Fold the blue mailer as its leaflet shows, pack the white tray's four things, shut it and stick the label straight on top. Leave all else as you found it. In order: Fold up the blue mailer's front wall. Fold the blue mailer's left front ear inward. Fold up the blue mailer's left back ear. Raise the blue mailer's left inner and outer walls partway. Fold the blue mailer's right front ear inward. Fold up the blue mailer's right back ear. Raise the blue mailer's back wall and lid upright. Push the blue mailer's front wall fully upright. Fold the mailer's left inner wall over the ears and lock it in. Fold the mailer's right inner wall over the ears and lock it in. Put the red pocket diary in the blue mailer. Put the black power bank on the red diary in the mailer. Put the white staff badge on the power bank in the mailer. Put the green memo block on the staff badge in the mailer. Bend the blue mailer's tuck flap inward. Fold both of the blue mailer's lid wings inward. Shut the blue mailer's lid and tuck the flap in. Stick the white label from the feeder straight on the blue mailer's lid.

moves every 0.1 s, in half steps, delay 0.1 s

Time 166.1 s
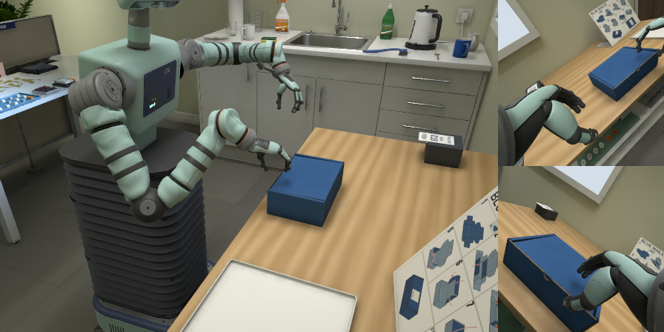C529 R517636498525595519595479476048t512509605i518570606m504569605e435643462 L532620575483596477416498554043t513488604i518433605m503433606e486592663

R445498432485476513500 L485530483511516487500
R445498430485476513500 L487528483511518487500
R445498430485476513500 L485528483511518487500
R443498430485476511500 L485530483511516487500
R443498430487478511500 L485530483511516487500
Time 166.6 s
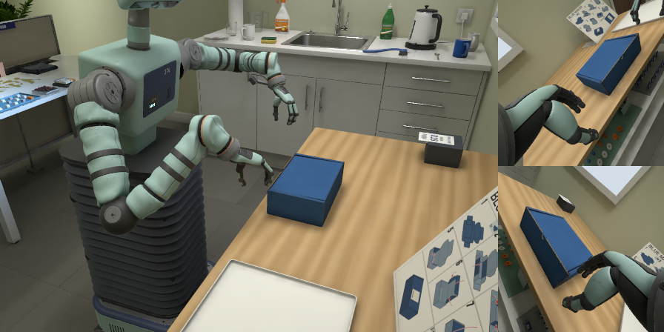C529 R502636478511599510599489501048t512509605i518570606m504570605e422637443 L528630571493599490426502567043t513488604i518433605m503433606e488599659

R445498432487478513500e447466452 L485528483513516487500
R448500438487478513500e453468463 L485526483511516487500
R469498462491486507500 L491516489507510492500
R489498487
R498498500
